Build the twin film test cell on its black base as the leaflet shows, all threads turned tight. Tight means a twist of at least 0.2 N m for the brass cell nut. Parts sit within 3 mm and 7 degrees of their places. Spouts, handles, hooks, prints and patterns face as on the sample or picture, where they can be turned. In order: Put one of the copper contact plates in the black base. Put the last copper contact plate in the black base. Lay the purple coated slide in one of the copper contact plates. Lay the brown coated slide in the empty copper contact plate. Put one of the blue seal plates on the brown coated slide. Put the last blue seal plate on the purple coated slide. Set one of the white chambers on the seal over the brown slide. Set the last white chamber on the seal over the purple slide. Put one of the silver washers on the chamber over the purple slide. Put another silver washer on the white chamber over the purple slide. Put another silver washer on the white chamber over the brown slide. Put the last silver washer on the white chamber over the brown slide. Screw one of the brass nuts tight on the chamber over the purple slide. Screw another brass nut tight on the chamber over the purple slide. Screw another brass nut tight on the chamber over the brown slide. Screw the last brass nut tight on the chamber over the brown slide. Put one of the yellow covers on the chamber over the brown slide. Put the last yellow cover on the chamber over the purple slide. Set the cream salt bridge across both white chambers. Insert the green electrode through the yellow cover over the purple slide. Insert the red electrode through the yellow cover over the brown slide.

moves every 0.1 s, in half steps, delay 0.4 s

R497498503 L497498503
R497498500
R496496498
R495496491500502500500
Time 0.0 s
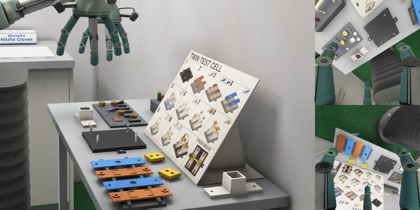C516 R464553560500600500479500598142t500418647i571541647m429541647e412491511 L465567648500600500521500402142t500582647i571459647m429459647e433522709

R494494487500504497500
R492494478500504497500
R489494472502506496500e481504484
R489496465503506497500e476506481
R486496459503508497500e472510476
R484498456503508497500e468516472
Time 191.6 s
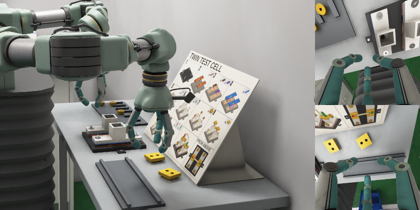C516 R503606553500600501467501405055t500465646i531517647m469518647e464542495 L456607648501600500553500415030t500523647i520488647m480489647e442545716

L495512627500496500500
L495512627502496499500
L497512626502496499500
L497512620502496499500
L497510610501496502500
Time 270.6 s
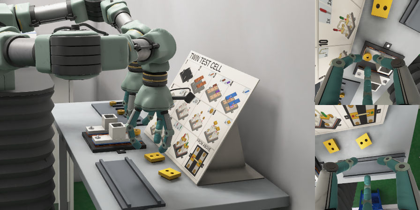C516 R503607553500600501467501405055t500465646i531517647m469518647e464542495 L491612616500600500467500405031t500523647i520488647m480489647e456533675

L471502614500486500500
L469502618500486500500
L470500620501486502500
L472500618501484502500
L472502618500484500500
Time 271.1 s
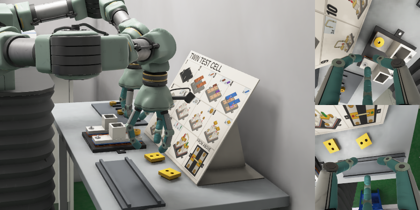C516 R503606553500600501467501405055t500465646i531517647m469518647e464542495 L488612632500600500474500403031t500523647i520488647m480489647e452532690

L470502620500484500500
L470502620500484500500
L472502613501486502500
L475502603501488502500
L481500579500490500500
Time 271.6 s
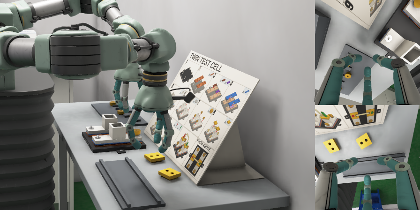C516 R503606553500600501467501405055t500465646i531517647m469518647e463542494 L481613662500600500488500401031t500523647i520488647m480489647e438531717

L485498557500492500500
L491498529
L495498512
hold
hold
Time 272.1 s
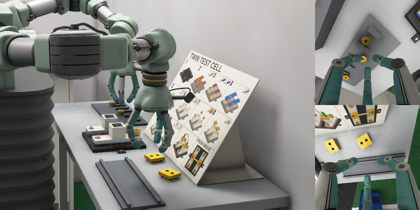C516 R503606553500600501467501405055t500465646i531517647m469518647e463542494 L476614684500600500497500400031t500523647i520488647m480489647e427532730

hold
L497514500502502499500
L496532501502504499500
L496546501
L496548501499502498500
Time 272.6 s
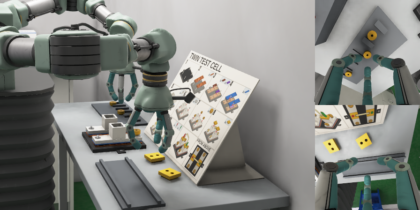C516 R503607553500600501467501405055t500465646i531517647m469518647e463542494 L475614688499600500499500400031t500523647i520488647m480489647e425532732

L497540503
L497528503
hold
L497504500
hold
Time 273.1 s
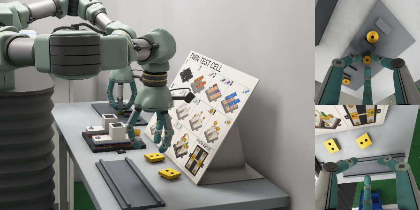C516 R503607553500600501467501405055t500465646i531517647m469518647e463542494 L475623688500600500497500400031t500523647i520488647m480489647e427536732

L497498500
hold
Lt500495500i496503500m505502500
hold
Lt500495500i496503500m505502500
Lt500495500i495503500m505503500
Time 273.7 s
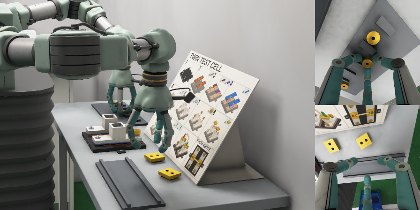C516 R503606553500600501467501405055t500465646i531517647m469518647e463542494 L475625688500600500497500400031t500523647i520488647m480489647e427539732

Lt500497499i496502498m503502498
Lt500493496i490505495m510506495
Lt500488494i485509491m515509491
Lt500487493i484509490m517510490
Li485509491
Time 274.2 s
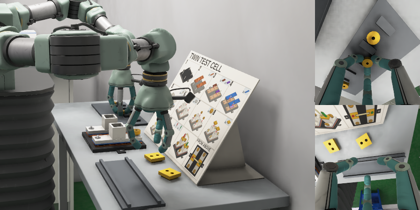C516 R503606553500600501467501405055t500465646i531517647m469518647e463542494 L475625688500600500497500400022t500518647i517491647m483490648e427539732

Lm515509491
Li486509492
hold
hold
L498480501
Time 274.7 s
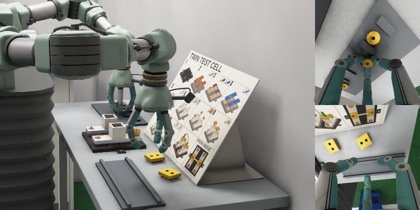C516 R503606553500600501467501405055t500465646i531517647m469518647e463542494 L475625688500600500497500400019t500517646i515491646m485491646e427539732

L497460500
L495434491500490500500
L493422480500478500500
L492430457500456500500
L489450438500436500500
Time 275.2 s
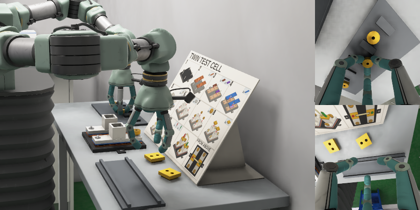C516 R503607553500600501467500405055t500465646i531517647m469518647e463542494 L475624688500600500497500400019t500517646i515491646m485491646e427538732

L488470424500422500500
L485482421500416500500
L487486419500414500500
L486488422500414500500
L486486422500416500500i486509492m514510492
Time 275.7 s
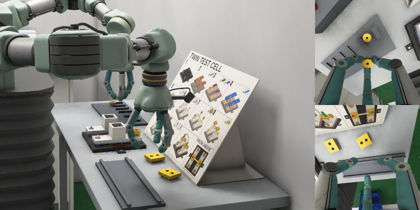C516 R503606553500600501467501405055t500465646i531517647m469518647e463542494 L474610680500600500528500404019t500517646i515491646m485491646e427530729

L485488421498416501500
L485488421497416500500
L486488422499414498500
L486486422500414500500
L485488421500414500500
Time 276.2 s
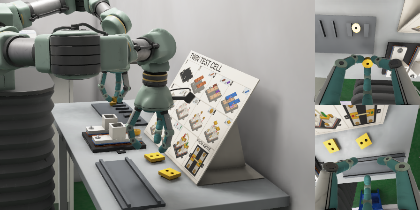C516 R503607553500600501467500405055t500465646i531517647m469518647e463542494 L471607661500600501582501443019t500518646i515491646m485491646e436531720

L485488421500414500500e536506438
L486488422500414500500
L486486422500416500500
L486488422500416500500
L487488419499414498500
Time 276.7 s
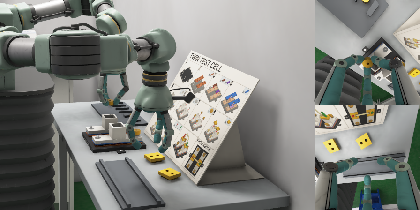C516 R503606553500600501467501405055t500465646i531517647m469518647e463542495 L468605640499600500599500515019t500518646i515491646m485491646e446533705

L487488419499414498500i487510493
L486488422499416498500
L486496425498418501500
L487520435498428501500
L490544451500444500500
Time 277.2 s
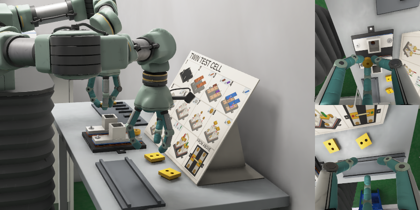C516 R503606553500600501467501405055t500465646i531517647m469518647e464542495 L466602623500600500572500570019t500518646i515491646m485491646e452535693

L494554471500466500500
L495546488499484498500
L496526498
hold
hold
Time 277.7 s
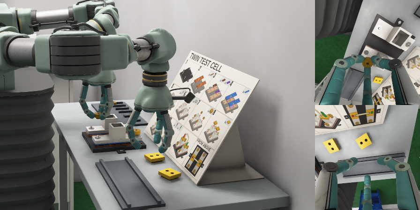C516 R503606553500600501467501405055t500465646i531517647m469518647e464542495 L464607608499600500523500597019t500518646i516492646m485491646e457541678

L497498500500500500500
hold
hold
L497502503
L497506503503500500500
